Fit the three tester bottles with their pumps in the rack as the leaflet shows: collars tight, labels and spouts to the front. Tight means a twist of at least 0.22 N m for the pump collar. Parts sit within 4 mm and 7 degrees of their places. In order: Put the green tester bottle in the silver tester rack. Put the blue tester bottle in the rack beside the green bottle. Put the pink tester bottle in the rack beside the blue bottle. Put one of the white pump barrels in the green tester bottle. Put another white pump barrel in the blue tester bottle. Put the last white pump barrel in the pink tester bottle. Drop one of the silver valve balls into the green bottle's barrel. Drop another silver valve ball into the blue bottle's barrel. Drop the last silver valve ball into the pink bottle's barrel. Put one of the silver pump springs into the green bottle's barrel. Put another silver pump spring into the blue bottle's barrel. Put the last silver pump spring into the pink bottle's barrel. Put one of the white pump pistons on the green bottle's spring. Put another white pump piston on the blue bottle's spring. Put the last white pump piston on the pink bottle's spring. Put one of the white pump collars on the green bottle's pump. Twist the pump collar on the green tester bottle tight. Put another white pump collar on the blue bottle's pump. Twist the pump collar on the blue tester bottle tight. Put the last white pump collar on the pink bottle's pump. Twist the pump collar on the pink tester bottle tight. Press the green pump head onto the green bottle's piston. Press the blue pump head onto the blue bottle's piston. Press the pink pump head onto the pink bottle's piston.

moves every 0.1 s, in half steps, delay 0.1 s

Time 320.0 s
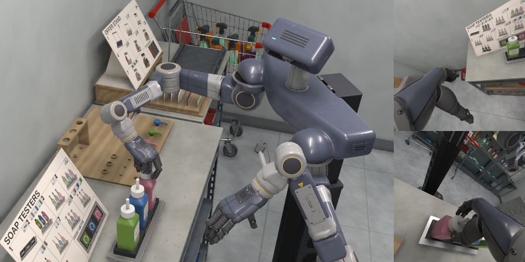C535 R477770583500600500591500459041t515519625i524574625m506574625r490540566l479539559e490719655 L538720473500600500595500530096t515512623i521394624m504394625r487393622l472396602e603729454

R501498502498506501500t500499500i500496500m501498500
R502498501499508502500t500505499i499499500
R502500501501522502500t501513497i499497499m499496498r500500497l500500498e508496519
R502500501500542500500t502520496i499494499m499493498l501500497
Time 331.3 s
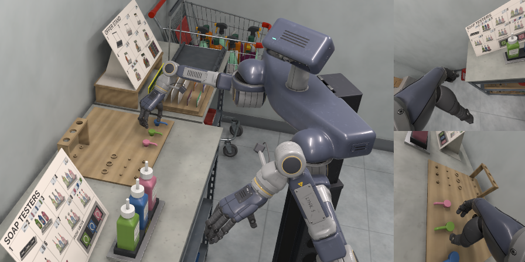C535 R473796696500600500427500432053t515513624i524581625m506581626r490540566l478539559e563745695 L538720473500600500595500530096t515512623i521394624m504394625r487393622l472396602e603729454

R500548500499500502500
R500550500t500505500i500495500m500494500e495518491
R502538499t500504500i500495500m500494500
R504520499t500504500i500495500m500494500
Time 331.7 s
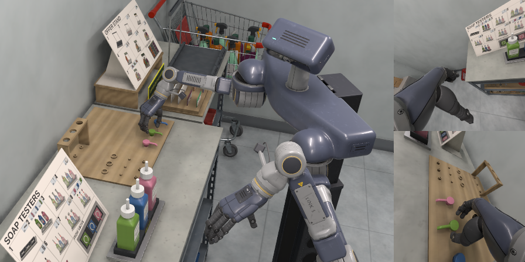C535 R472804696499600500426499432043t515517624i524576625m506575626r490540566l478539559e562749693 L538720473500600500595500530096t515512623i521394624m504394625r487393622l472396602e603729454

Rt500504500i500495500m500494500
R502498499t500504500i500495500m500494500
Rt500504500i500495500m500494500
Rt500504500i500495500m500494500
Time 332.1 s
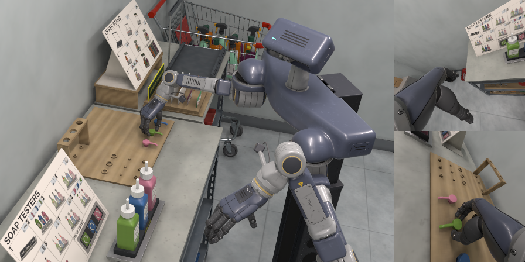C535 R473807696499600500427499432032t515522624i524570625m506567626r490540566l478539559e562750692 L538720473500600500595500530096t515512623i521394624m504394625r487393622l472396602e603729454

Rt500505500i500495500m500494499
Rt499500500i500495500m500499499
Ri500495500
Rt500500499i500495500
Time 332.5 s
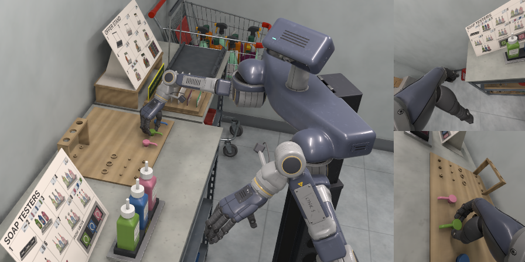C535 R472807696499600500427499432025t515524625i524563625m506563626r490540566l478539559e562750692 L538720473500600500595500530096t515512623i521394624m504394625r487393622l472396602e603729454

Rt501507499i499499499m500497499
Rt501514497i499496498m500494498r500500498l501500498
Rt502517496i498494497m500492497r500500497
Rr500500497l501501497
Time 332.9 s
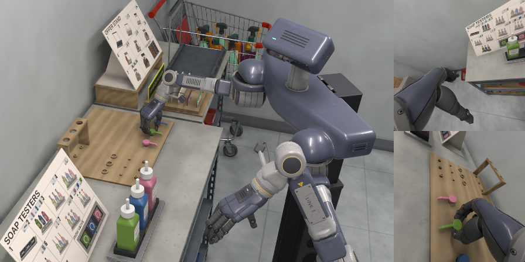C535 R472807696499600500427499432023t515525624i524562625m507563625r490540566l478539559e562750692 L538720473500600500595500530096t515512623i521394624m504394625r487393622l472396602e603729454

Ri499493498m499492497r500500497
Rt501515496r500500497l500500498
Rt501516496r500500497l500500498
Ri498492498m500491497r500500497l500500498
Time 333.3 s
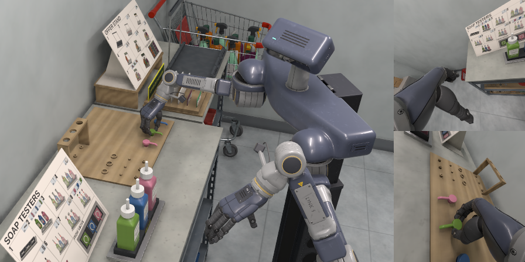C535 R472807696499600500427499432022t515526624i524562625m506563625r490540562l479540556e562750692 L538720473500600500595500530096t515512623i521394624m504394625r487393622l472396602e603729454

Rr500501497l500501498
Rt501517496l500501498
R502494499r500501498l500501498
R501466498t501518495i499492497m499491496r500501498l500501498
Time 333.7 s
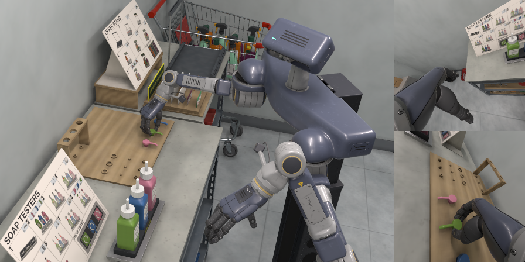C535 R472807696499600500427499432022t515526624i524562625m506563625r490541558l478541553e562750692 L538720473500600500595500530096t515512623i521394624m504394625r487393622l472396602e603729454

R501436489i499491497
R501422460t501519495r499501499
R500420429e508502500
R500424408e500512494
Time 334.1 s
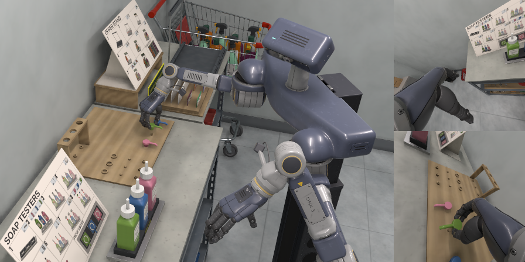C535 R472795692499600500426499432022t515526624i524562625m506563625r490542556l478542551e564747694 L538720473500600500595500530096t515512623i521394624m504394625r487393622l472396602e603729454

R499434396t502520494i498491497m500490496r500501499
R497440390
R496444388
R498450388e467482510
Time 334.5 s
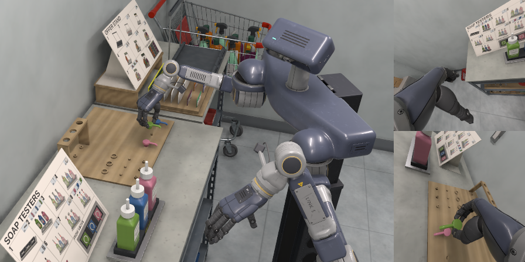C535 R471780669499600500427500432021t515526624i524562625m506563625r490543556l478542551e563748694 L538720473500600500595500530096t515512623i521394624m504394625r487393622l472396602e603729454

R498452386e457476511
R497454384e443478506
R497456384e432476503
R497460384e420472499
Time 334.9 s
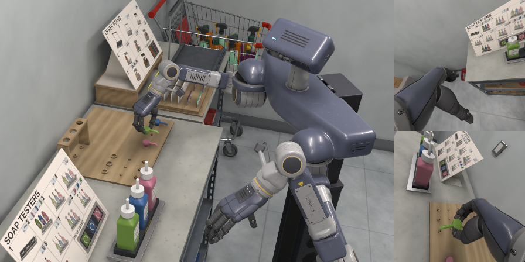C535 R470769644499600500427500432021t515526624i524562625m506563625r490543556l478542551e554743695 L538720473500600500595500530096t515512623i521394624m504394625r487393622l472396602e603729454

R497460384e407468490
R498460382e398466480
R498462382e392462467
R496464382e391460457
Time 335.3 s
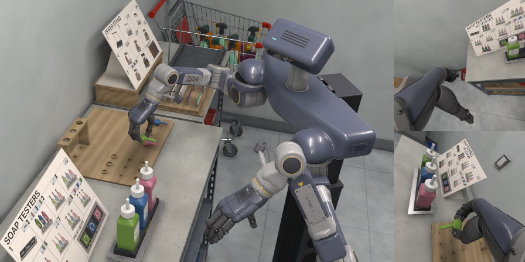C535 R469761617499600500427500432021t515526624i524562625m506563625r490543556l478542551e533736693 L538720473500600500595500530096t515512623i521394624m504394625r487393622l472396602e603729454

R496466382e391458441
R498468382e395460427
R498470382e402460416
R496470380e412458405
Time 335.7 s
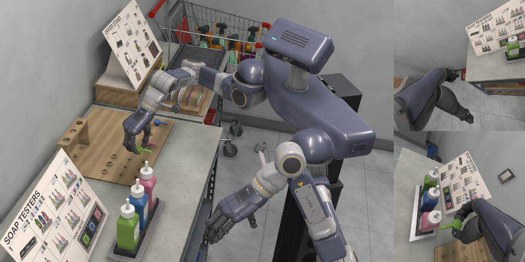C535 R468753591499600500427500432021t515526624i524562625m506563625r490543556l478542551e509726680 L538720473500600500595500530096t515512623i521394624m504394625r487393622l472396602e603729454

R498472380e423464395
R498476380e436466390
R498480382e449468390
R499482390e463472396
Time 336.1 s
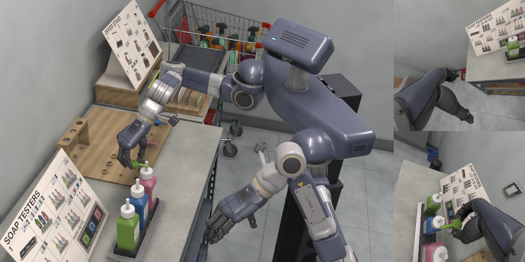C535 R467747563500600500426500432021t515526624i524562625m506563625r490543556l478542551e491717657 L538720473500600500595500530096t515512623i521394624m504394625r487393622l472396602e603729454

R498488401
R497500420
R499512440
R499518467
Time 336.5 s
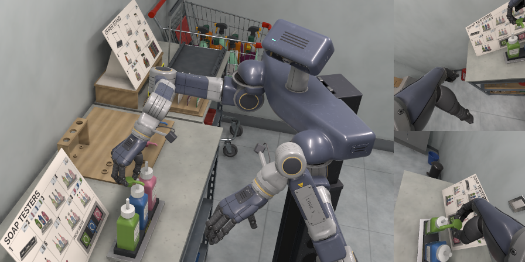C535 R467745541499600500427500432021t515526624i524562625m506563625r490543556l478542551e485713636 L538720473500600500595500530096t515512623i521394624m504394625r487393622l472396602e603729454

R501522489
R501516502
hold
hold
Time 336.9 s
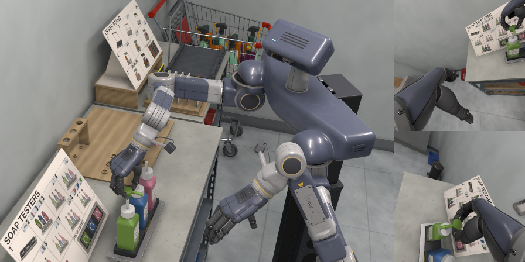C535 R466749536499600500426499432021t515526624i524562625m506563625r490543556l478542551e485715631 L538720473500600500595500530096t515512623i521394624m504394625r487393622l472396602e603729454

hold
hold
hold
R502500506
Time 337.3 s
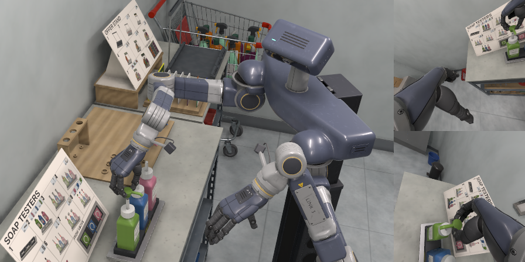C535 R466750536499600500427499432021t515526624i524562625m506563625r490543556l478542551e485715631 L538720473500600500595500530096t515512623i521394624m504394625r487393622l472396602e603730454

hold
Rt501519495
hold
hold
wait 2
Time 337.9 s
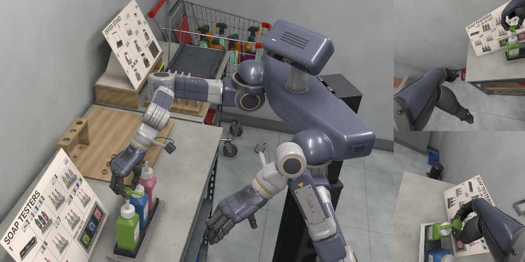C535 R466750536499600500427499432021t515526624i524562625m506563625r490543556l478542551e485715632 L538720473500600500595500530096t515512623i521394624m504394625r487393622l472396602e603730454

hold
R501504504499502498500
R501512504499504498500e500498500
R501514502500504500500e500498500
R502512501500504500500e500504500
R503512503e500508500
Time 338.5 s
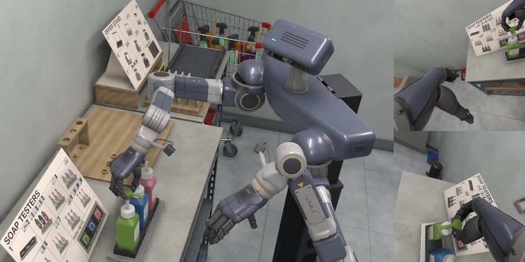C535 R466752536500600500425500434021t515526624i524562625m506563625r490543556l478542551e485715632 L538720473500600500595500530096t515512623i521394624m504394625r487393622l472396602e603729454

R501510504
hold
hold
hold
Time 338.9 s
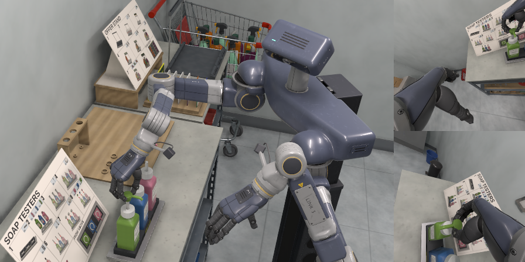C535 R466754536500600500424500435021t515526624i524562625m506563625r490543556l478542551e485716632 L538720473500600500595500530096t515512623i521394624m504394625r487393622l472396602e603730454

R501508502t501526492i498488496m500487494
R501514502t502527491i498487496m500486494
R503516503i498487495
R503518503t503528490
R501516504
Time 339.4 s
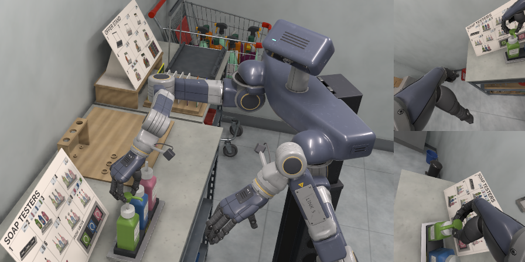C535 R466755536500600500424500435021t514526624i524561625m507563625r490543556l478542551e485717632 L538720473500600500595500530096t515512623i521394624m504394625r487393622l472396602e603730454

hold
hold
hold
R502504506500506500500
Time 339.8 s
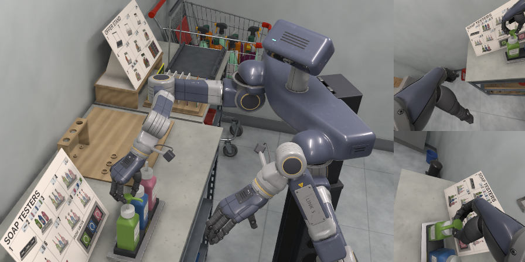C535 R466756536500600500424500435021t514526624i524561625m507563625r490543556l478542551e485718632 L538720473500600500595500530096t515512623i521394624m504394625r487393622l472396602e603730454

R501502504500510500500
R501502504500510500500
R501502504502510499500
hold
